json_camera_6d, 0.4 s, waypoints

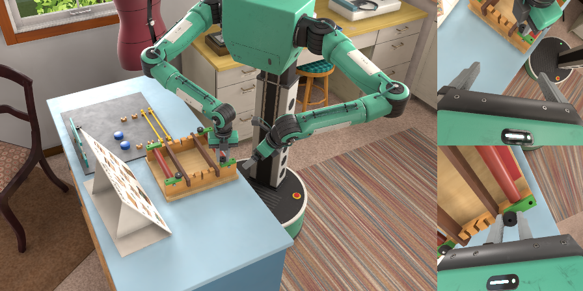R 16 50 1709, 0 76 65, 100 -5 6, 25. L 129 37 1545, -43 44 79, 57 -54 62, 110. Base. Camera 1267, 0 -76 -65
{"right": {"position": [0.016, 0.050, 1.709], "rotation": [-0.082, -0.651, 0.755, 0.997, -0.053, 0.063], "gripper": 0.025}, "left": {"position": [0.129, 0.037, 1.545], "rotation": [-0.696, -0.718, 0.018, 0.572, -0.539, 0.618], "gripper": 0.110}, "base": [0.000, 0.000, 0.000]}

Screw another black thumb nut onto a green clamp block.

{"right": {"position": [0.017, 0.057, 1.715], "rotation": [0.109, -0.651, 0.751, 0.994, 0.073, -0.082], "gripper": 0.000}, "left": {"position": [0.129, 0.037, 1.545], "rotation": [-0.697, -0.717, 0.019, 0.572, -0.540, 0.618], "gripper": 0.110}, "base": [0.000, 0.000, 0.000]}
